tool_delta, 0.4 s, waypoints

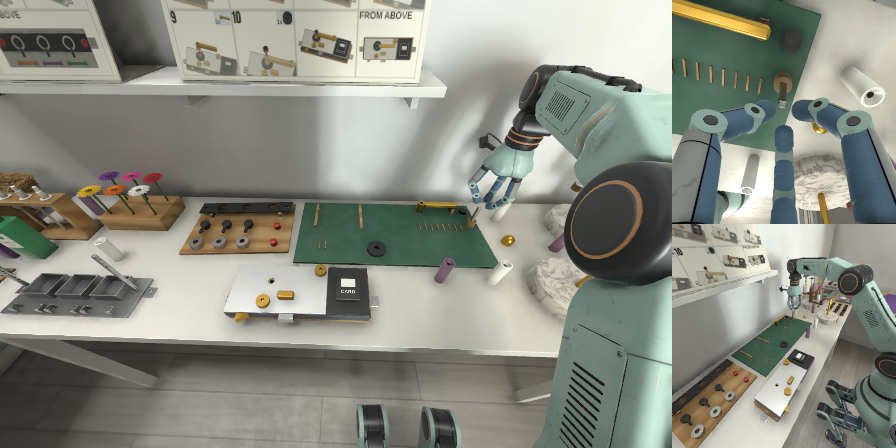R 386 368 450, 0 100 0, 95 0 -30, 18, tips 0 -17 147, 14 8 147, -14 8 146. Base. Head 3 45. Camera 468, 0 71 70, 100 0 0

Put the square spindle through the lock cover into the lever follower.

R500498505500501498501t500501500i500500500m500500500 B500500500
